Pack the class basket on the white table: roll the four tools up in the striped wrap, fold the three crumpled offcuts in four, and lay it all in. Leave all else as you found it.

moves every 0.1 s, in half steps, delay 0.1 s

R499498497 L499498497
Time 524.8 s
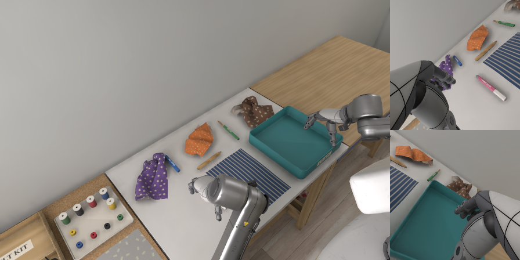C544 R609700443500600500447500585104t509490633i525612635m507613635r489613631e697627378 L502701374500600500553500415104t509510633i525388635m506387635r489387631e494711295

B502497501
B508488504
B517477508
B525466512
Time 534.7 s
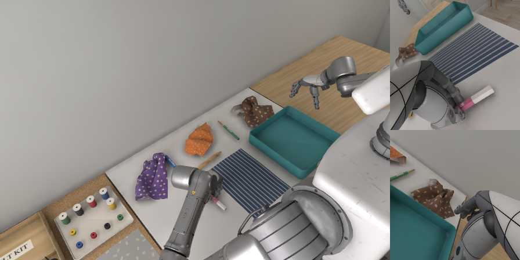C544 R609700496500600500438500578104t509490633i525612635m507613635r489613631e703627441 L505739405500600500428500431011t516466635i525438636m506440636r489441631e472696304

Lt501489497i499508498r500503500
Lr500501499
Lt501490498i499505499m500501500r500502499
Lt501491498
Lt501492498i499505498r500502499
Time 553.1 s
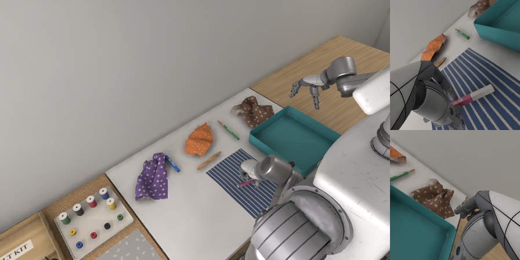C544 R609700496500600500438500578104t509490633i525612635m507613635r489613631e703627441 L544735417500600500556500417001t518461622i519437623m507452570r489454562e530718320

L509518502502492501500t499496499i500503500
L506516502500494500500t499496499
L504510501500496500500t499496499i501504499
Lt499496498i501505498
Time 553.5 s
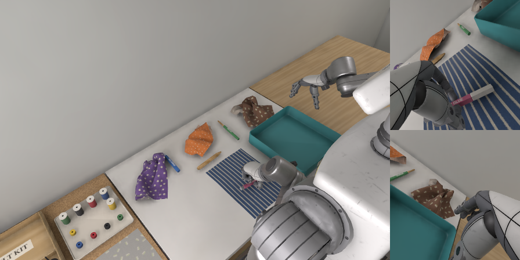C544 R609700496500600500438500578104t509490633i525612635m507613635r489613631e703627441 L546739418500600500562500421000t518461622i519437623m507452570r489454562e533718320

Lt499495498
L500498497501498498500t499495498
Lt499495499
L500500497500500500500t499495499
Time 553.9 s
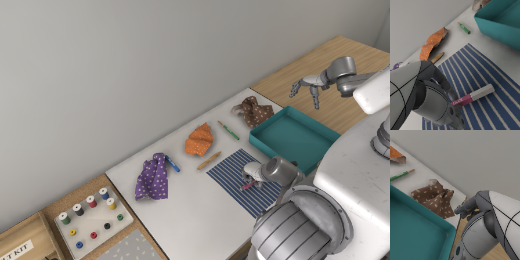C544 R609700496500600500438500578104t509490633i525612635m507613635r489613631e703627441 L546739418500600500562500422000t518461622i519437623m507452570r489454562e533718320

Lt499495498
Lt499495498
L500500497500496500500t499495498
L500504497500492500500t499495498
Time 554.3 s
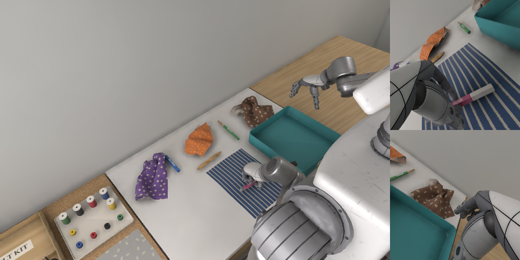C544 R609700496500600500438500578104t509490633i525612635m507613635r489613631e703627441 L546739418500600500562500422000t518461622i519437623m507452570r489454562e533718320

L500506497500490500500t499495498
L500508497500488500500t499495498
L500508497500488500500t499495498
L500508497502490501500t499495498e497500508
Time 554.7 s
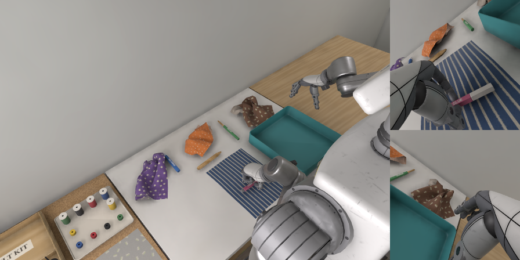C544 R609700496500600500438500578104t509490633i525612635m507613635r489613631e703627441 L546741418500600500568500427000t518461622i519437623m507452570r489454562e536718320

L500506497502492501500t499495498e484500510
Lt499495498e481498511
Lt499495499
L500502497t499495499
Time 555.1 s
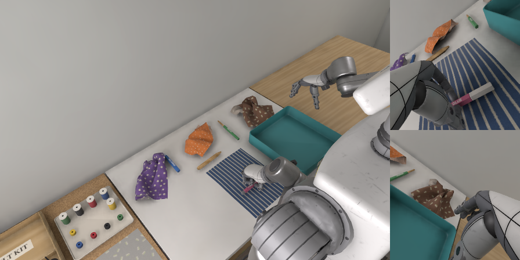C544 R609700496500600500438500578104t509490633i525612635m507613635r489613631e703627441 L546742418499600500572501430001t518461622i519437623m507452570r489454562e533718322

L500502497t499495499
Lt499495498
Lt499495498
Lt499498499i500502499
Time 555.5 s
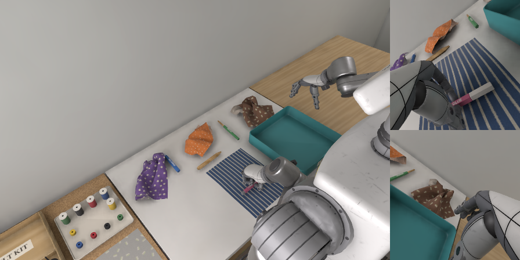C544 R609700496500600500438500578104t509490633i525612635m507613635r489613631e703627441 L546742418500600500572501430000t518461622i519437623m507452570r489454562e533718322

Lt500500501i500500501
Lt500501500i500499500
hold
Lt500501500i500498500
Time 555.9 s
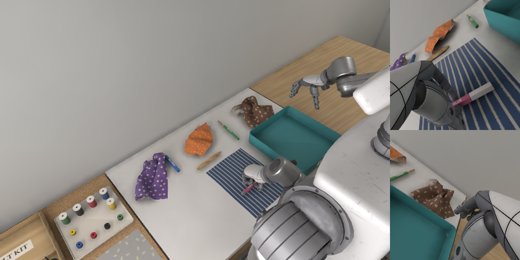C544 R609700496500600500438500578104t509490633i525612635m507613635r489613631e703627441 L546742418499600500572501430002t518463622i519436623m507452570r489454562e533718322

Lt500501500i500498500
Lt499506500i499494500
Lt499507500i499494500m500501505r500502505
Lt499505500m500500506r500501506
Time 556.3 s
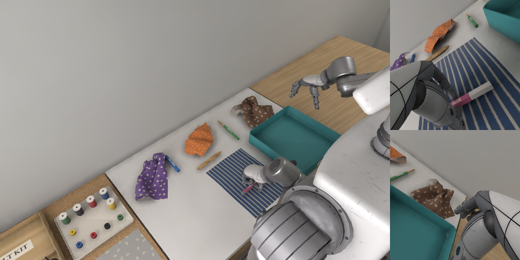C544 R609700496500600500438500578104t509490633i525612635m507613635r489613631e703627441 L546742418500600500572500430007t517466622i519432623m507452570r489454562e533718322

Lt500501500i500499500m500501508r500501506
Lr500501505
Lm500500504r500501504
hold
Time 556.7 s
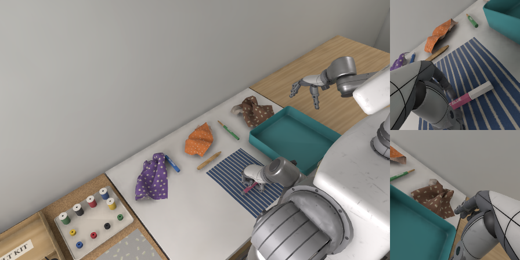C544 R609700496500600500438500578104t509490633i525612635m507613635r489613631e703627441 L546742418500600500572500430011t517469622i518430623m507453579r489457570e533718322

hold
L500496497
L500492497
L500482497e498498512
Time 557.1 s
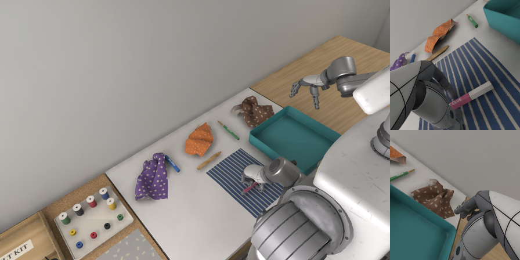C544 R609700496500600500438500578104t509490633i525612635m507613635r489613631e703627441 L546741418500600500572500430011t517468622i518430623m507453580r489457571e533718322

L500474497e499498514
L500466497e499496517
L500462497e491494524
L500464497e490494525
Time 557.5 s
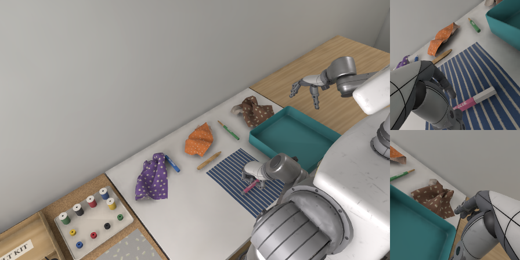C544 R609700496500600500438500578104t509490633i525612635m507613635r489613631e703627441 L546735417500600500572500430011t517468622i518430623m507453580r489457571e532718325

L498468499e495496522
L501478498e494496518
L501488498e488496516
L500494497e491496511
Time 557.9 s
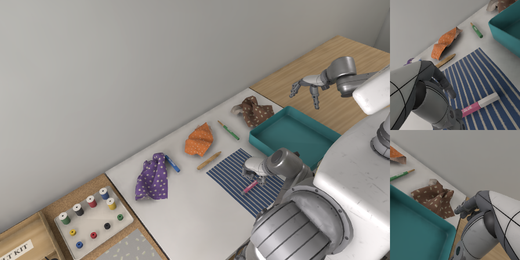C544 R609700496500600500438500578104t509490633i525612635m507613635r489613631e703627441 L546730418500600500572501430011t517468622i518430623m507453580r489457571e530717328

hold
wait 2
Rm500499500
Ri497500500m499484499r500491501
Ri494500500m498457486r499460495
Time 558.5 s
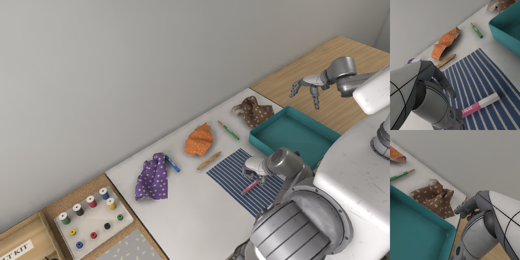C544 R609700496500600500438500578104t509490633i524612635m506609635r489611632e703627441 L546730418500600500572500430011t517468622i518430623m507453580r489457571e530717328

Ri493500499m499441461r500434467
Ri494500499m501453449r500443446
Rm502478461r502472451
Rm501495481r501494473
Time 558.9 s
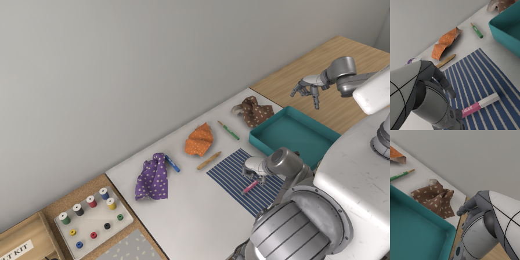C544 R609700496500600500438500578074t509490633i516612634m506547584r489543579e703627441 L546730418500600500572500430011t517468622i518430623m507453580r489457571e530717328

Rr501500490
Rr500500495
Rr500501497
hold
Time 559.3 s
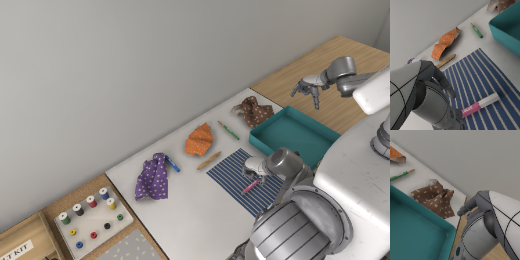C544 R609700496500600500438500578074t509490633i516612634m506547581r489544572e703627441 L546730418500600500572500430011t517468622i518430623m507453580r489457571e530717328

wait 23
Rt500502501i500498501 L498498499t500501500i500499500
R495498496500498500500t501506501i500491502 L493498499500502500500t500502500
R487500497500494500500t501509501i500487502 L487496500500506500500
R474500497500488500500t501510500i500487500 L472494503500516500500
R460502499500480500500i500490498 L458492508501524498500
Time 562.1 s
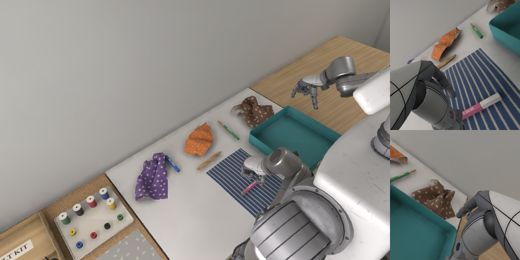C544 R607700496500600500435500576062t510496634i516601636m506547581r489544572e702629443 L544730418500600500569500428013t516470622i518429623m507453580r489457571e526717328

R452504500500476500500i500491495 L446490511501530498500
R447504499502474501500t500502498i500491492 L440488511500532500500
R444504499502472501500t501505499i500490490 L439488513500534500500e417482495
R443504498500472500500t502509497i501490493 L440488511501536498500
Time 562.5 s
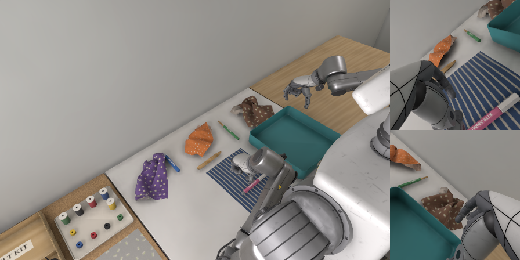C544 R597701497500600500423500564049t511503634i516588629m506547581r489544572e696634448 L533728421500600500551500414013t516470622i518429623m507453580r489457571e511714326

R444504499500474500500t502510493i501490496 L437488512503534500500
R446504498502474501500t503510490i501490499 L437488512503534500500
R446504498502472501500t502510492i500495500 L437488512500534500500
R443504498500472500500t502510495i500495500 L439486513500534500500
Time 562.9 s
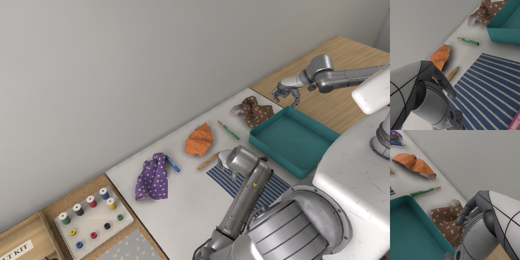C544 R583703497500600500410500544028t514517624i517575624m506547581r489544572e688640455 L518726424500600500525500403013t516470622i518429623m507453580r489457571e494709324

R444504499500472500500t502509498i501496500 L439488513501534498500
R444504499500472500500t501507499 L437488512501534498500
R443504498502472501500t501505500i500498500 L437488512501534498500
R443508498502472501500 L438490514501534498500
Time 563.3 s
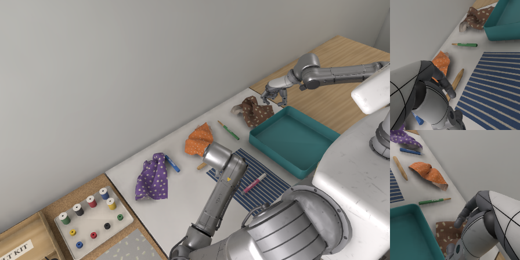C544 R571705497500600500403500525017t516526622i518571624m507547581r489544572e677644461 L505724428500600500499500400013t516470622i518429623m507453580r489457571e479700322

R444514497500472500500t501504500 L439496518500534500500
R443520495500470500500t500503499i501495498m500500499r500500499 L439500523500534500500
R441524497499468502500t500501500i500499500 L439504526500534500500
R440526498499468502500t500501500 L439504528501534498500
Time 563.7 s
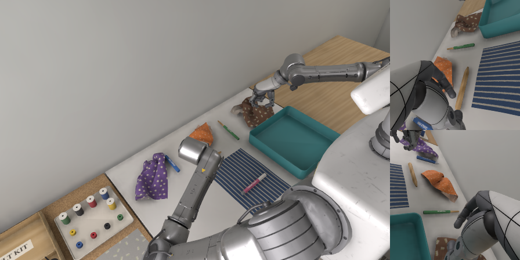C544 R559709497500600500400500503012t516530622i518569623m507547580r489544571e665649466 L492724433500600499474499403013t516470622i518429623m507453580r489457571e467689325

R440528496502468501500m500500501 L440506531501534498500
R440528496502468501500i500501500r500500501 L440506531503534500500
R443530495500468500500 L439506528502534501500
R441530497500468500500 L439506528500534500500
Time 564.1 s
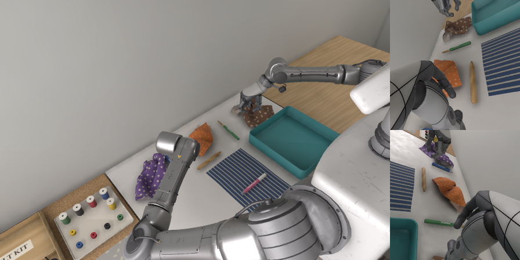C544 R548715497500600500402500482012t516530622i518571624m507547580r489543571e650654470 L481726439500600500453500412013t516470622i518429623m507453580r489457571e459678332

R440528496502468501500 L441504530500534500500
R443528495503470500500 L442504531500534500500
R447530496501472498500 L448506527500532500500
R453530498500474500500 L454508522502530501500
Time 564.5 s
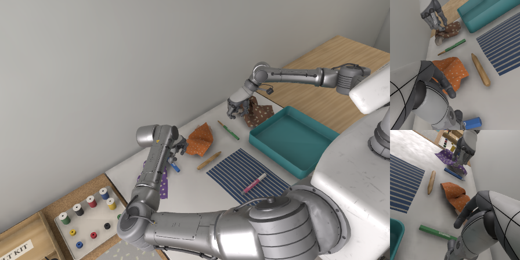C544 R535722497500600500408500460012t516530622i518571624m507547581r489544572e632659471 L468727446500600499433500426013t516470622i518429623m507453580r489457571e458669344

R467530497502480501500 L466514517502522501500
R480530497502486501500 L478518511500514500500
R488528498502492501500 L488520506500510500500
R493528499500494500500 L495522503502508501500
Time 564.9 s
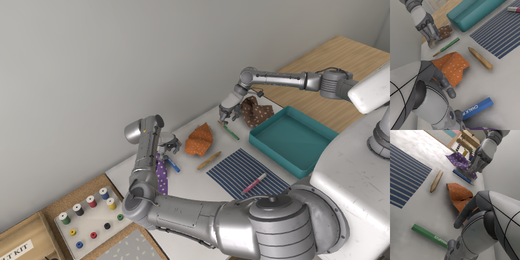C544 R528729497500600500415499447012t516530622i518571624m507547581r489544572e622662469 L462731450501600500422501437013t516470622i518429623m507453580r489457571e461667353

R496528499501494498500 L496520502500506503500
R496526499 L496518502499504502500
R497518498500498500500 L497512500500502500500
R500508497500498500500 L498508499
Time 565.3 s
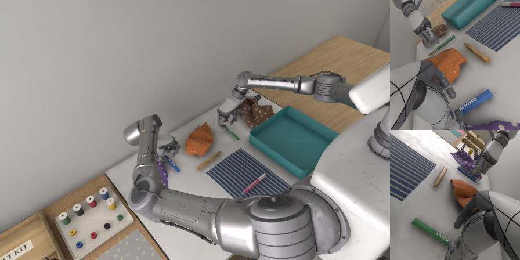C544 R527735497500600500417500445012t516530622i518571624m507547581r489544572e617664468 L460736451500600500420500440013t516470622i518429623m507453580r489457571e464667357

hold
hold
hold
hold
hold
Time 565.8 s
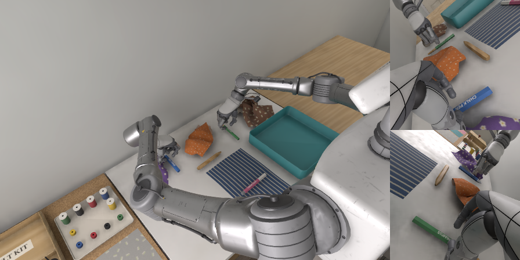C544 R527736497500600500417500444012t516530622i518571624m507547581r489544572e617664468 L460736451501600500420500440013t516470622i518429623m507453580r489457571e464667357

R501496496
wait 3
L502498497
R501500498 L502500497
R502504497 L502504497
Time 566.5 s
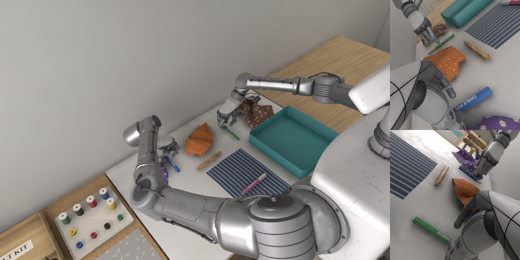C544 R527736497500600500417500444012t516530622i518571624m507547581r489544572e617664468 L460737451500600500420500440013t516470622i518429623m507453580r489457571e464667357

R501508496 L502508497
R501512496 L502512497
R500514497 L504514495
R501516498 L505514497
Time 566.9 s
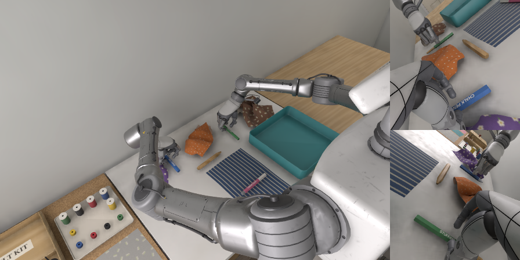C544 R527740497500600500417500444012t516530622i518571624m507547581r489544572e616666467 L461740450501600500420500440013t516470622i518429623m507453580r489457571e465668358

R502514497 L505514497
R501512496 L504512498
R501510496 L502510497
R501506498 L502504497
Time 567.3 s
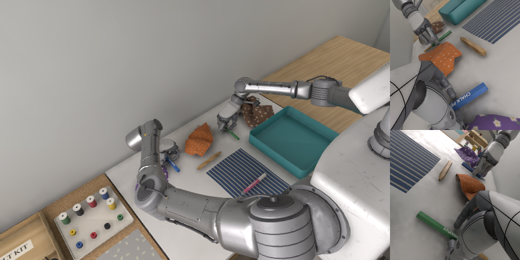C544 R527742497500600500417500444012t516530622i518571623m507547581r489544572e615667466 L461743451501600500420500440013t516470622i518429623m507453580r489457571e467669359

R501502498 L501502496
Li499499501
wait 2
Rt501503500i500498501 Lt500497501i500502501
Rt501504501i500496501 L501500498t500496501i500504501
